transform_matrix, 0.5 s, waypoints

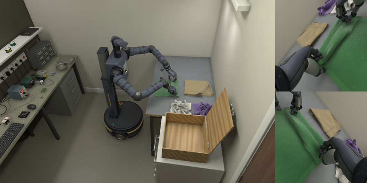R 632 -133 26, 0 0 -100, 91 41 0, 0, tips 17 51 116, 21 61 123, 4 65 123, -13 67 122, -27 69 109. L 622 95 27, 0 0 -100, -91 41 0, 30, tips 15 -26 124, 20 -70 125, 4 -70 126, -13 -68 121, -27 -71 109. Base. Camera 672 -1756 1517, -18 72 -67, 98 19 -7
right matrix: -0.409 0.913 -0.002 0.632 0.913 0.409 0.002 -0.133 0.003 -0.001 -1.000 0.026; gripper: 0.000; thumb: 0.017 0.051 0.116; index: 0.021 0.061 0.123; middle: 0.004 0.065 0.123; ring: -0.013 0.067 0.122; little: -0.027 0.069 0.109
left matrix: -0.409 -0.913 0.000 0.622 -0.913 0.409 0.000 0.095 0.000 0.000 -1.000 0.027; gripper: 0.030; thumb: 0.015 -0.026 0.124; index: 0.020 -0.070 0.125; middle: 0.004 -0.070 0.126; ring: -0.013 -0.068 0.121; little: -0.027 -0.071 0.109
base: 0.000 0.000 0.000

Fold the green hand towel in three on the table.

right matrix: -0.402 0.916 -0.013 0.620 0.916 0.402 -0.003 -0.133 0.003 -0.013 -1.000 0.062; gripper: 0.035; thumb: 0.015 0.021 0.125; index: 0.021 0.072 0.126; middle: 0.004 0.072 0.125; ring: -0.013 0.073 0.122; little: -0.027 0.075 0.109
left matrix: -0.401 -0.916 -0.008 0.611 -0.916 0.401 0.002 0.096 0.001 0.008 -1.000 0.063; gripper: 0.038; thumb: 0.015 -0.021 0.124; index: 0.021 -0.073 0.125; middle: 0.004 -0.073 0.125; ring: -0.013 -0.073 0.121; little: -0.027 -0.075 0.109
